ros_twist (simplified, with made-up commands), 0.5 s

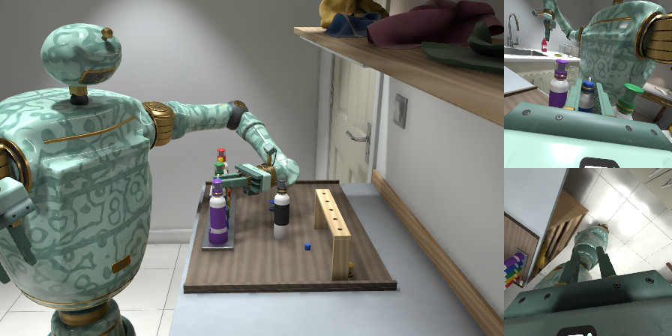R 299 -342 213, 6 26 -96, -20 -94 -26, 32. L 286 242 151, -46 -88 9, -89 46 0, 24. Base. Camera 900 -699 570, -46 83 -32, 87 48 0

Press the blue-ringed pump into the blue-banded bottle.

right_twist: {linear: {x: 0.000, y: 0.000, z: 0.000}, angular: {x: 0.00, y: 0.00, z: 0.00}}
right_gripper: {position: 0.032}
left_twist: {linear: {x: 0.000, y: -0.001, z: 0.000}, angular: {x: -0.01, y: 0.00, z: 0.00}}
left_gripper: {position: 0.037}
cmd_vel: {linear: {x: 0.000, y: 0.000}, angular: {z: 0.000}}
